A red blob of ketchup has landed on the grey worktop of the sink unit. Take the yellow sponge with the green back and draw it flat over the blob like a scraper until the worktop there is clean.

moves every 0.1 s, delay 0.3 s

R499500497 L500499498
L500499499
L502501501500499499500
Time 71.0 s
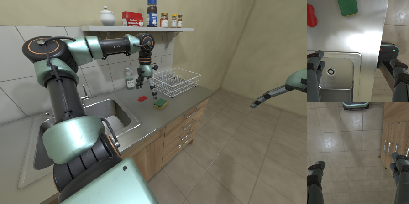C534 R609555316500600500438500579126t500425646i512574647m488574647e572521249 L490567378500600500562500421126t500575645i512426647m488426647e424515333

L505505505500498499500
L509509509500497498500
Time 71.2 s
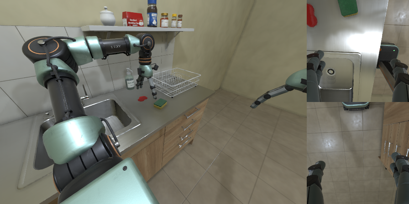C534 R609555316500600500438500579126t500425646i512574647m488574647e573521249 L490567378500600500562500421126t500575645i512426647m488426647e424515333

L513513513500495498500
L516517517501494497500
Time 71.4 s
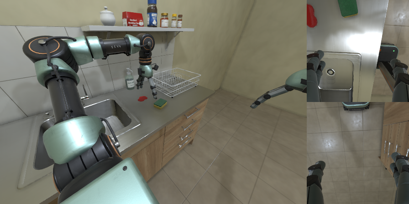C534 R609555316500600500438500579126t500425646i512574647m488574647e572521249 L491567378501600500563499422126t500575645i512426647m488426647e425515333

L518520521502493497500
L519523524503493496500
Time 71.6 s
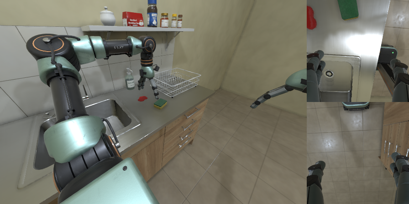C534 R609555316500600500438500579126t500425646i512574647m488574647e573521249 L493570381502600499564498424126t500575645i512426647m488426647e427514334

L519524525503493497500
L519526526504493497500
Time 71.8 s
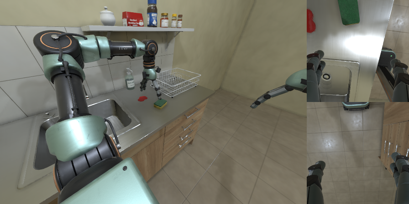C534 R609555316500600500438500579126t500425646i512574647m488574647e572521249 L497574385504600500568497427126t500575645i512426647m488426647e431512335

R499499497 L518526526505494497500
L516525524506495497500
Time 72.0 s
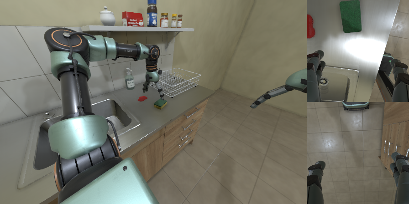C534 R609555316500600500438500579126t500425646i512574647m488574647e572521248 L501579391506600502572497430126t500575645i512426647m488426647e436511337

L514522522506495497500
L512519518505496498500
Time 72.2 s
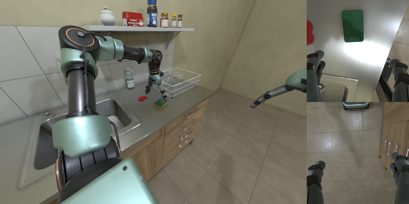C534 R609555316500600500438500579126t500425646i512574647m488574647e572520248 L505585396507600504575497434126t500575645i512426647m488426647e443510339

L509514513504498498500
L506509508503499499500
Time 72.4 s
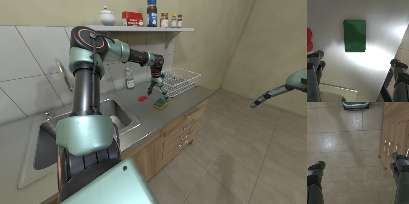C534 R608555316500600500438500579126t500425646i512574647m488574647e572521248 L508590402509599509577499437126t500575645i512426647m488426647e448510341

L503504503
hold
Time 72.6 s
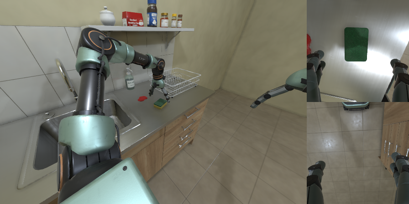C534 R608555316500600500438500579126t500425646i512574647m488574647e572521248 L511595406510599512579499439126t500575645i512426647m488426647e453511342

hold
hold
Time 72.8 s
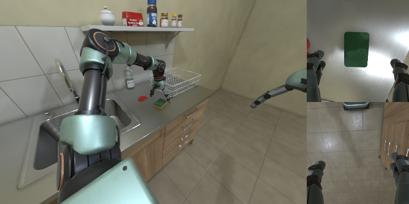C534 R608555316500600500438500579126t500425646i512574647m488574647e572521248 L512596408510599513579500439126t500575645i512426647m488426647e455511343

hold
hold
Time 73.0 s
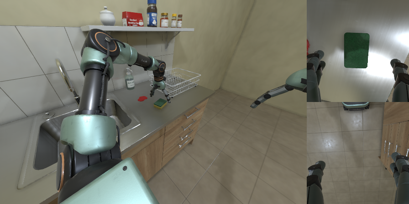C534 R608555316500600500438500579126t500425646i512574647m488574647e572521248 L512597408510599513579500439126t500575645i512426647m488426647e456511344

L499497497
hold
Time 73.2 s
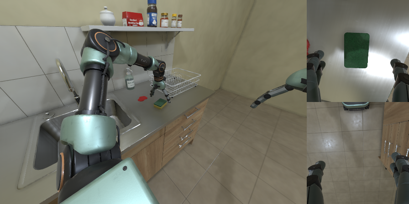C534 R608555316500600500438500579126t500425646i512574647m488574647e572521249 L512597408510599513579500439126t500575645i512426647m488426647e456512344

hold
hold
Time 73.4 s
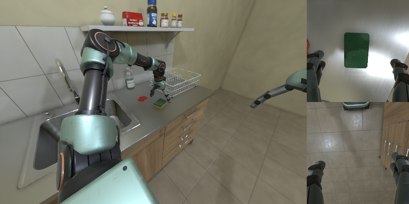C534 R608555316500600500438500579126t500425646i512574647m488574647e572521248 L512597408510599513579500439126t500575645i512426647m488426647e456511344

L500503500t500497500i500503500m500503500
L501509503500499500500t500489500i500511500m500511500
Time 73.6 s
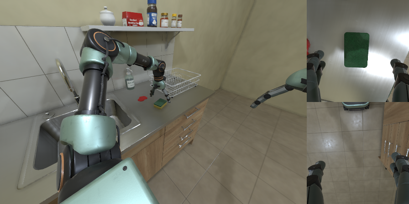C534 R608555316500600500438500579126t500425646i512574647m488574647e572521248 L512596407510599514579500439126t500575645i512426647m488426647e455511343

L502515505t500488500i500512500m500512500
L502519506t500490500i500511500m500511500
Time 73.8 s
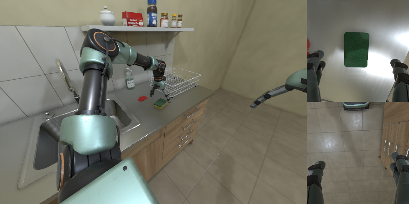C534 R608555316500600500438500579126t500425646i512574647m488574647e572521249 L512596407510599513579500439126t500575645i512426647m488426647e455511343

L502520504t500492500i500511500m500511500
L501519501t500494500i500511500m500511500
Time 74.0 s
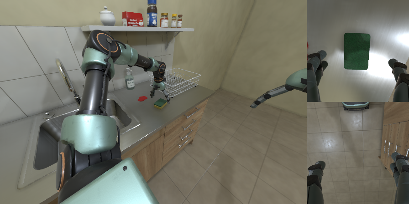C534 R608555316500600500438500579126t500425646i512574647m488574647e572521249 L512599409510599513580500440118t500568646i512433647m488433647e457512344

L500514499t500494500i500509500m500509500
L500509498t500494500i500504500m500504500
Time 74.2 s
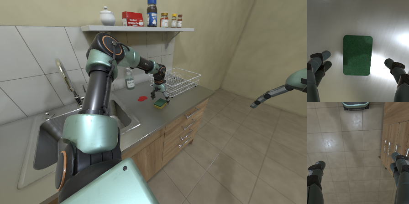C534 R609555316500600500438500579126t500425646i512574647m488574647e572521249 L513604410510599513580500440105t500562646i512440647m488440647e459514345

L500503499t500493500i500503500m500503500
Lt500498500i500505500m500505500
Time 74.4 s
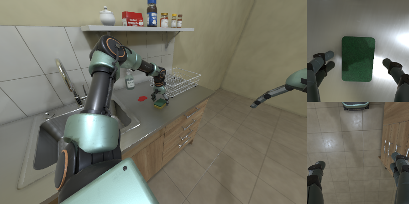C534 R608555316500600500438500579126t500425646i512574647m488574647e572521248 L513608410510599513580500440094t500558646i512447647m488447647e461515346

Lt500501500i500501500m500501500
Lt500499500i500502500m500502500
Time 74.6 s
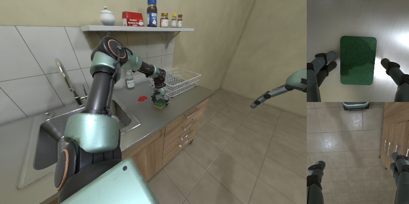C534 R608555316500600500438500579126t500425646i512574647m488574647e572521248 L513609410510599513580500440088t500554646i512449647m488449647e461516347

Lt500495500i500504500m500504500
Lt500493500i500507500m500507500
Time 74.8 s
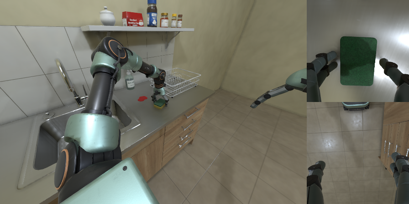C534 R608555316500600500438500579126t500425646i512574647m488574647e572521248 L513610411510599513580500440083t500552646i512452647m488452647e461516347

Lt500488500i500512500m500512500
Li500512500m500512500
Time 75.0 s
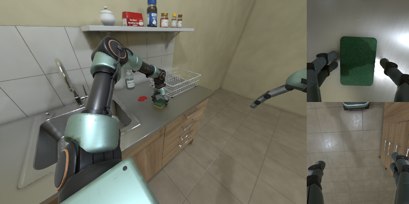C534 R608555316500600500438500579126t500425646i512574647m488574647e572521248 L513610411510599513580500440083t500552646i512452647m488452647e461516347

Lt500492500i500512500m500512500
Lt500492500i500505500m500505500
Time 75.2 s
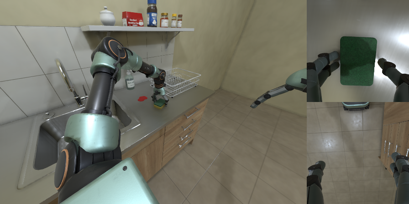C534 R608555316500600500438500579126t500425646i512574647m488574647e572521248 L513610411510599513580500440071t500546646i512458647m488458647e461516347

Lt500490499i500505499m500505499
Lt500496499
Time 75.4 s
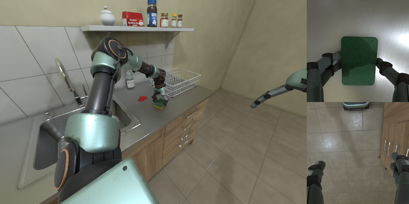C534 R608555316500600500438500579126t500425646i512574647m488574647e572521248 L513610411510599513580500440059t500541646i512465647m488465647e461516347

Lt500495499i500507499m500507499
Lt500495499
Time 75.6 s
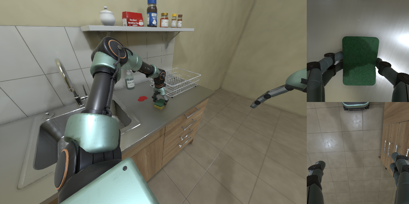C534 R608555316500600500438500579126t500425646i512574647m488574647e572521248 L513609411510599513580500440056t500539646i512466647m488466647e461516347

hold
Lt500494499i500505499m500505499
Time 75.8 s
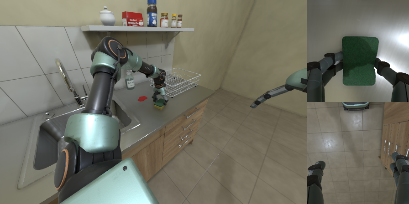C534 R608555316500600500438500579126t500425646i512574647m488574647e572521248 L513609411510599513580500440054t500538646i512467647m488467647e461516347

Li500505499m500505499
L499496498t500494499
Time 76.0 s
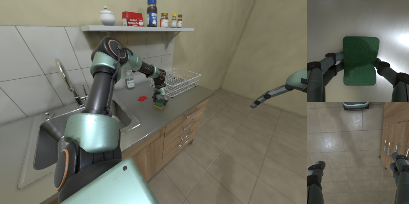C534 R608555316500600500438500579126t500425646i512574647m488574647e572521248 L513609411510599513580500440051t500537646i512469647m488469647e461516347

L498492499
L493486502501499500500
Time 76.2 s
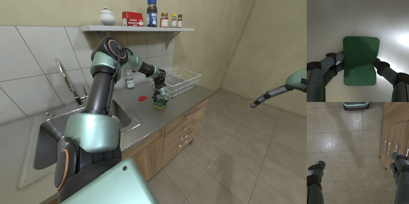C534 R608555316500600500438500579126t500425646i512574647m488574647e572521248 L513610411510599513580500440050t500537645i512470646m488470646e461516347

L487481507501498500500i500505499m500505499
L475483514500496500500
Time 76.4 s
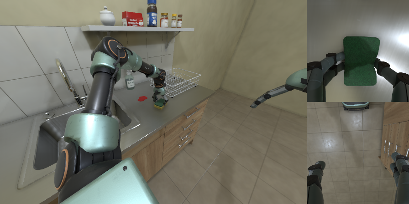C534 R608555316500600500438500579126t500425646i512574647m488574647e572521248 L513609411510599513580500440049t500536645i512470646m488470646e461516347

L466488521500495500500
L459494525500495500500
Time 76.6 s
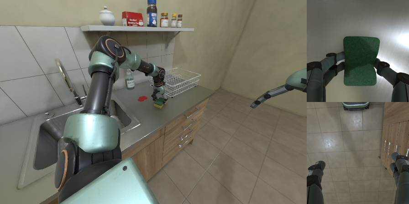C534 R608555316500600500438500579126t500425646i512574647m488574647e572521248 L511605412510598514581500441048t500536645i512471646m488470646e458516346

L456497527500494500500
L455499527500494500500
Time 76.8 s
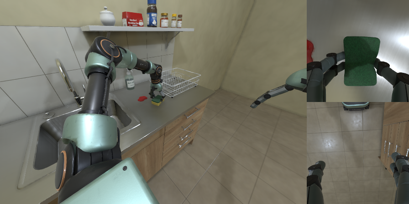C534 R608555316500600500438500579126t500425646i512574647m488574647e572521249 L506603416510598514582500443048t500536645i512471646m488471646e456516347

L455498528500494501500
L456498527500494501500
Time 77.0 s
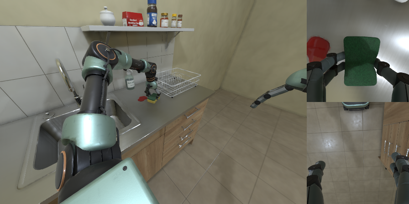C534 R608555316500600500438500579126t500425646i512574647m488574647e572521249 L497602421510598514584499446048t500536645i512471646m488471646e452519348

L457499527501494501500
L462504523501495500500
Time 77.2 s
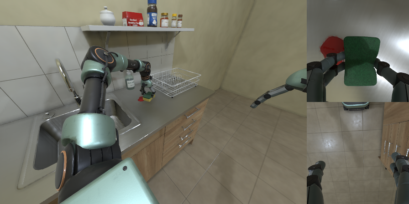C534 R609555316500600500438500579126t500425646i512574647m488574647e573521248 L488602428510598515586499450048t500536645i512471646m488471646e449523349

L468508519501496500500
L480510512501497501500
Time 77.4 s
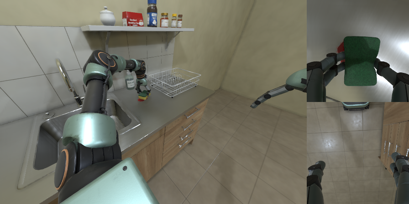C534 R609555316500600500438500579126t500425646i512574647m488574647e573521248 L479602434508599515589499454048t500536645i512471646m488471646e449526350

L489510506
L496505501
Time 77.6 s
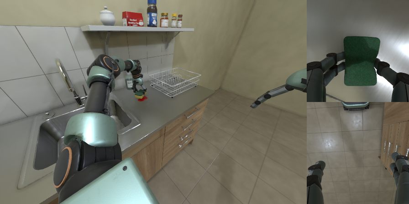C534 R609555316500600500438500579126t500425646i512574647m488574647e573521248 L471604439508598515590499457048t500536645i512471646m488471646e451530352

L498501498
hold
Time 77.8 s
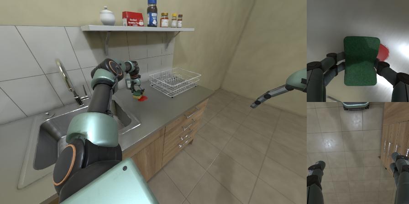C534 R609555316500600500438500579126t500425646i512574647m488574647e573521248 L467606442507599516591500459048t500536645i512471646m488471646e453534353

hold
hold
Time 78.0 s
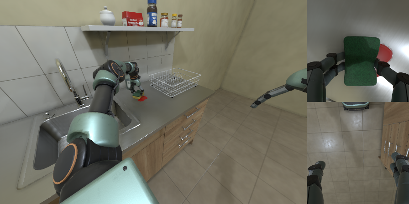C534 R609555315500600500438500579126t500425646i512574647m488574647e572521248 L466607442507598516591500459048t500536645i512471646m488471646e454536354

hold
hold
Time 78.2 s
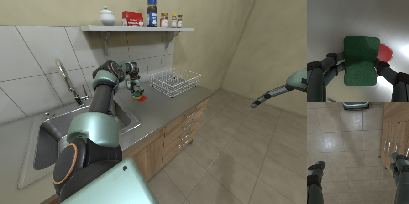C534 R609555315500600500438500579126t500425646i512574647m488574647e572521248 L466607442507598516591500459048t500536645i512471646m488471646e454536354

L501498497
hold
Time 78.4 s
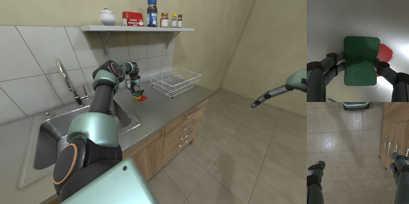C534 R609555316500600500438500579126t500425646i512574647m488574647e573521248 L466607442507598516591500459048t500536645i512471646m488471646e454536354

L500498497
hold
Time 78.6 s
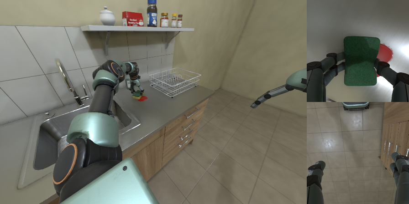C534 R609555316500600500438500579126t500425646i512574647m488574647e573521248 L466607442507598516591500459048t500536645i512471646m488471646e454536354

hold
L499500497
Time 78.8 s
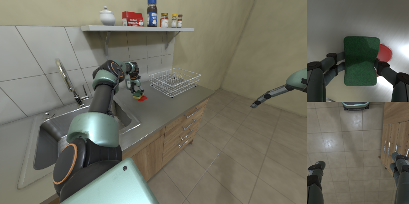C534 R609555316500600500438500579126t500425646i512574647m488574647e573521248 L467607442507598516591500459048t500536645i512471646m488471646e454536354

L498502498
L497503498
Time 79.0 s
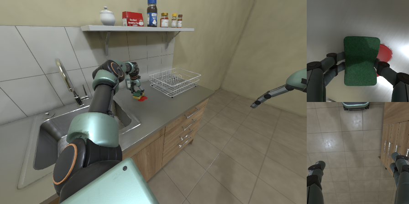C534 R609555316500600500438500579126t500425646i512574647m488574647e573521248 L467607442507598516591500459048t500536645i512471646m488471646e453536354

L498503498
L500504497
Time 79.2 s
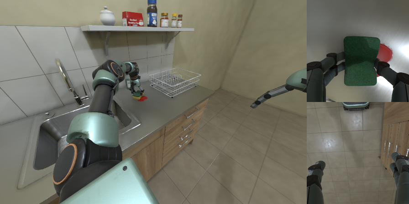C534 R609555316500600500438500579126t500425646i512574647m488574647e573521248 L466608442507598516591500459048t500536645i512471646m488471646e453536354

L501504497
L502502496
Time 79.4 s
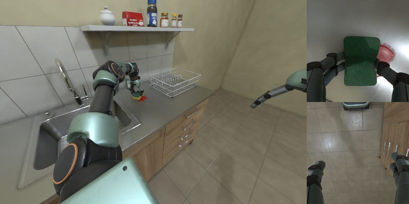C534 R609555316500600500438500579126t500425646i512574647m488574647e573521248 L466609442507598516591500459048t500536645i512471646m488471646e453536354

L504501494
L505500494
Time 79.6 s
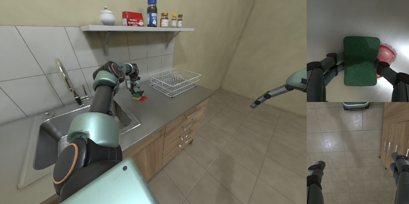C534 R609555316500600500438500579126t500425646i512574647m488574647e573521248 L466610442507598516591500459048t500536645i512471646m488471646e454537354

L505500494
L505499494
